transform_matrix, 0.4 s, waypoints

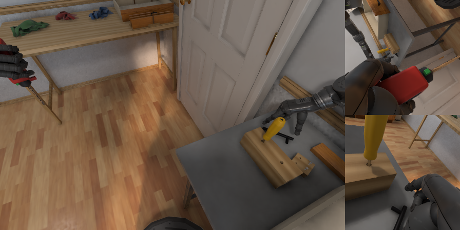R 495 -370 62, -21 11 -97, 33 94 3, 72, tips 15 -12 123, 15 106 124, 7 44 74, -10 40 66, -22 39 60. L 463 464 313, 74 -37 -56, 57 78 24, 15, tips 21 -32 123, 24 -74 126, 5 -49 112, -10 -37 102, -21 -40 100. Base. Head 5 48. Camera 89 8 582, 64 6 -77, 9 -100 0
right matrix: -0.920 0.328 -0.212 0.495 0.312 0.944 0.108 -0.370 0.236 0.033 -0.971 0.062; gripper: 0.072; thumb: 0.015 -0.012 0.123; index: 0.015 0.106 0.124; middle: 0.007 0.044 0.074; ring: -0.010 0.040 0.066; little: -0.022 0.039 0.060
left matrix: -0.349 0.571 0.743 0.463 0.502 0.783 -0.367 0.464 -0.791 0.245 -0.560 0.313; gripper: 0.015; thumb: 0.021 -0.032 0.123; index: 0.024 -0.074 0.126; middle: 0.005 -0.049 0.112; ring: -0.010 -0.037 0.102; little: -0.021 -0.040 0.100
base: 0.000 0.000 0.000
head: 0.087 0.838

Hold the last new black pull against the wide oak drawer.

right matrix: -0.881 0.407 -0.240 0.491 0.382 0.913 0.144 -0.381 0.278 0.035 -0.960 0.062; gripper: 0.071; middle: 0.007 0.044 0.073
left matrix: -0.351 0.572 0.742 0.463 0.503 0.783 -0.366 0.464 -0.790 0.245 -0.562 0.314; gripper: 0.001; thumb: 0.019 -0.056 0.114; index: 0.023 -0.063 0.125; middle: 0.005 -0.043 0.107; ring: -0.010 -0.032 0.095; little: -0.020 -0.039 0.099
